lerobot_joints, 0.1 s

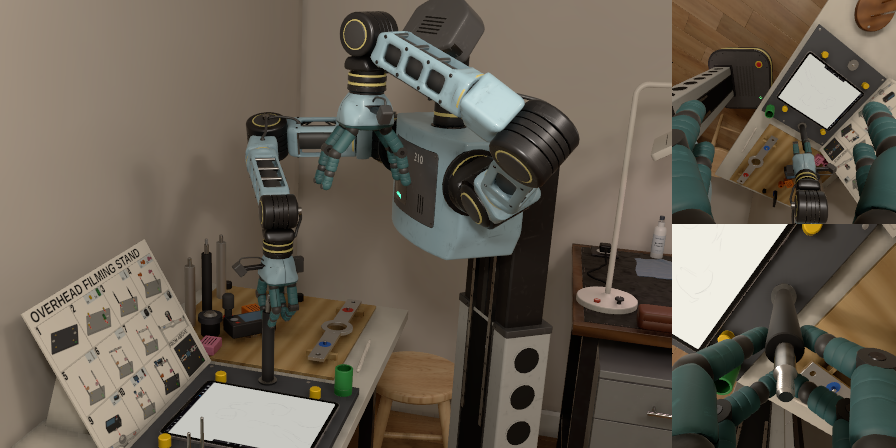R joints 90 28 -107 113 -97 75 -11, 374 -52 156, -1 -1 -100, 12 -99 1, 18, tips 18 -16 130, 19 17 130, -19 4 125, -19 -5 126. L joints 153 61 -107 116 -45 111 59, 312 236 512, 0 0 -100, 100 0 0, 112, tips 19 66 131, 19 -66 131, -19 -66 131, -19 66 131. Torso joints 744. Base. Camera 752 1418 820, -31 -91 -29, -95 31 4
{"right_j1.pos": 89.6, "right_j2.pos": 27.9, "right_j3.pos": -107.0, "right_j4.pos": 113.1, "right_j5.pos": -97.1, "right_j6.pos": 74.8, "right_j7.pos": -10.5, "right_grip.pos": 16, "right_thumb_x.pos": 17.9, "right_thumb_y.pos": -16.5, "right_thumb_z.pos": 129.5, "right_index_x.pos": 18.6, "right_index_y.pos": 17.4, "right_index_z.pos": 130.5, "right_middle_x.pos": -18.6, "right_middle_y.pos": 4.3, "right_middle_z.pos": 125.4, "right_ring_x.pos": -18.6, "right_ring_y.pos": -5.3, "right_ring_z.pos": 125.9, "left_j1.pos": 152.8, "left_j2.pos": 61.1, "left_j3.pos": -107.3, "left_j4.pos": 116.4, "left_j5.pos": -45.5, "left_j6.pos": 110.6, "left_j7.pos": 59.1, "left_grip.pos": 100, "left_thumb_x.pos": 18.6, "left_thumb_y.pos": 66.1, "left_thumb_z.pos": 131.0, "left_index_x.pos": 18.6, "left_index_y.pos": -66.1, "left_index_z.pos": 131.0, "left_middle_x.pos": -18.6, "left_middle_y.pos": -66.1, "left_middle_z.pos": 131.0, "left_ring_x.pos": -18.6, "left_ring_y.pos": 66.1, "left_ring_z.pos": 131.0, "t1.pos": 744.3, "forward.pos": 0.0, "left.pos": 0.0, "turn_left.pos": 0.0}

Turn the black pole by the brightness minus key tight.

{"right_j1.pos": 87.8, "right_j2.pos": 26.4, "right_j3.pos": -105.0, "right_j4.pos": 111.9, "right_j5.pos": -98.1, "right_j6.pos": 76.0, "right_j7.pos": 24.6, "right_grip.pos": 3, "right_thumb_x.pos": 18.1, "right_thumb_y.pos": 11.0, "right_thumb_z.pos": 114.8, "right_index_x.pos": 18.6, "right_index_y.pos": -23.6, "right_index_z.pos": 103.5, "right_middle_x.pos": -18.6, "right_middle_y.pos": -21.6, "right_middle_z.pos": 106.4, "right_ring_x.pos": -18.6, "right_ring_y.pos": 21.4, "right_ring_z.pos": 106.8, "left_j1.pos": 152.9, "left_j2.pos": 61.2, "left_j3.pos": -107.3, "left_j4.pos": 116.5, "left_j5.pos": -45.5, "left_j6.pos": 110.6, "left_j7.pos": 59.1, "left_grip.pos": 100, "left_thumb_x.pos": 18.6, "left_thumb_y.pos": 66.1, "left_thumb_z.pos": 131.0, "left_index_x.pos": 18.6, "left_index_y.pos": -66.1, "left_index_z.pos": 131.0, "left_middle_x.pos": -18.6, "left_middle_y.pos": -66.1, "left_middle_z.pos": 131.0, "left_ring_x.pos": -18.6, "left_ring_y.pos": 66.1, "left_ring_z.pos": 131.0, "t1.pos": 744.4, "forward.pos": 0.1, "left.pos": 0.2, "turn_left.pos": 0.0}
